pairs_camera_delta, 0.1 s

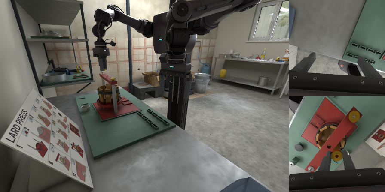R -256 -174 833, 1 93 36, -27 35 -90, 28. L 122 -18 558, 1 93 37, -70 -26 66, 110. Base. Camera 451, 0 -93 -36

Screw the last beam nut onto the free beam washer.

R: position x=+1 y=+0 z=+0 rotation rx=+0.0 ry=+0.0 rz=+0.1 grip=-27 | L: position x=+1 y=+0 z=+0 rotation rx=-0.1 ry=+0.0 rz=+0.0 | base forward=+0 left=+1 turn_left=-6.0
